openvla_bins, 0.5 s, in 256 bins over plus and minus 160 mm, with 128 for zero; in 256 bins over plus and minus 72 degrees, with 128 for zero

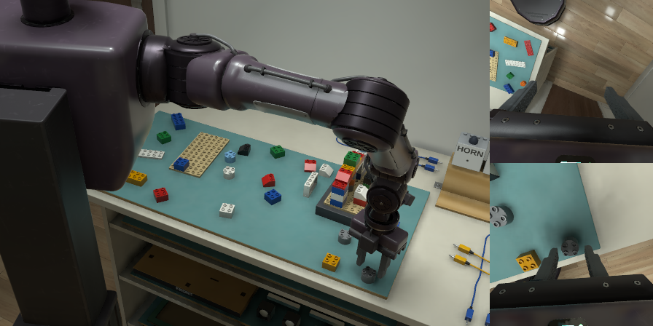R 275 223 1257, -1 80 60, 74 42 -53, 42. L -609 -351 1340, -1 80 60, -99 -9 10, 110. Base. Camera 991, 1 -80 -60

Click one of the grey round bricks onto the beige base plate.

127 129 130 128 128 128 98 128 128 128 128 128 128 255 128 128 128
